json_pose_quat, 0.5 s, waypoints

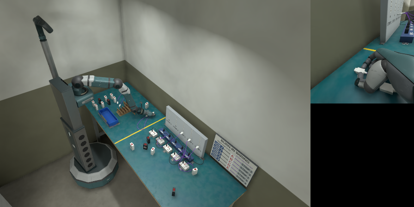R 631 -363 -1, 76 12 -64, 16 -99 0, 4, tips 18 32 107, 18 59 108, 6 44 66. Base. Camera -583 -1611 1617, 54 54 -65, 71 -70 1
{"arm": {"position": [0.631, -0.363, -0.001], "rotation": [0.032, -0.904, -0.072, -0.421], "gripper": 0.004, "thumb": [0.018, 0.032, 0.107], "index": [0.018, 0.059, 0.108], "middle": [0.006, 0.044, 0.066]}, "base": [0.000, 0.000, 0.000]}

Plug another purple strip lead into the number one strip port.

{"arm": {"position": [0.631, -0.361, 0.000], "rotation": [0.035, -0.904, -0.072, -0.420], "gripper": 0.000, "thumb": [0.018, 0.035, 0.105], "index": [0.019, 0.054, 0.106], "middle": [0.006, 0.045, 0.063]}}
